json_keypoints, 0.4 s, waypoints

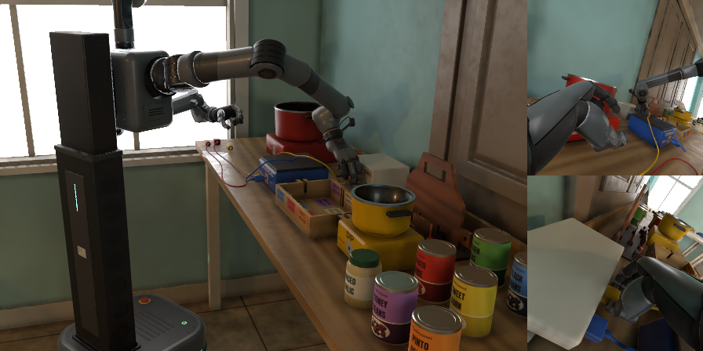R 436 -625 42, 16 -12 -98, -55 -84 1, 19, tips 16 30 123, 25 66 124, 6 65 124, -13 40 61. L 468 -79 140, -45 -81 -37, -65 58 -49, 24, tips 17 -19 123, 26 -74 125, 6 -44 75, -13 -40 66. Base. Camera -988 -1452 574, 73 61 -31, 65 -76 1
{"right": {"points": [416.4, -610.2, 159.9, 446.2, -608.6, 42.1, 425.2, -640.9, 42.6], "thumb": [16.1, 30.3, 123.0], "index": [25.2, 65.6, 124.5], "middle": [5.6, 65.0, 123.8], "ring": [-13.2, 40.2, 61.1]}, "left": {"points": [522.0, 19.0, 183.4, 453.6, -66.0, 128.9, 482.1, -91.4, 150.3], "thumb": [16.7, -18.6, 123.4], "index": [26.0, -73.8, 124.9], "middle": [5.6, -44.0, 74.9], "ring": [-13.1, -40.4, 66.4]}, "base": [0.0, 0.0, 0.000]}

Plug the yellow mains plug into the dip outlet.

{"right": {"points": [421.0, -612.6, 159.9, 446.4, -617.0, 42.0, 432.7, -636.6, 42.2], "thumb": [24.2, 75.8, 97.1], "index": [23.2, 38.6, 113.5], "middle": [5.6, 43.1, 112.8], "ring": [-13.2, 40.7, 58.4]}, "left": {"points": [522.0, 18.8, 183.4, 453.5, -66.0, 128.7, 482.2, -91.7, 150.3], "thumb": [16.4, -17.9, 123.4], "index": [26.0, -73.2, 124.9], "middle": [5.6, -44.0, 75.0], "ring": [-13.2, -40.4, 66.5]}, "base": [0.1, 0.0, 0.000]}
